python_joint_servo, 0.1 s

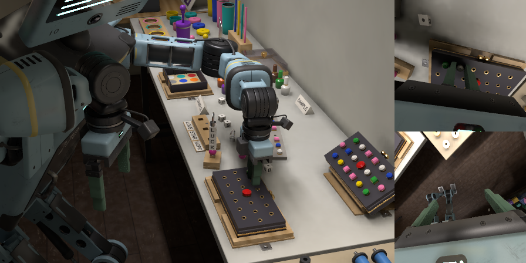R joints 24 118 34 131 -53 89 -129, 332 -314 260, 0 0 -100, 0 -100 0, 110. L joints 114 20 -85 87 84 -93 94, 541 65 54, 0 0 -100, 45 -89 0, 21. Torso joints 355. Base. Camera 670 -1060 827, -21 84 -50, 97 24 0
right.servo_j([0.413, 2.062, 0.593, 2.281, -0.919, 1.558, -2.255])
right.gripper.move(0.110)
left.servo_j([1.990, 0.345, -1.478, 1.522, 1.462, -1.619, 1.641])
left.gripper.move(0.021)
torso.move(0.355)
base.move(0.000, 0.000, 0.000)

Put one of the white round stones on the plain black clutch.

left.servo_j([1.990, 0.345, -1.478, 1.522, 1.461, -1.619, 1.638])
left.gripper.move(0.029)
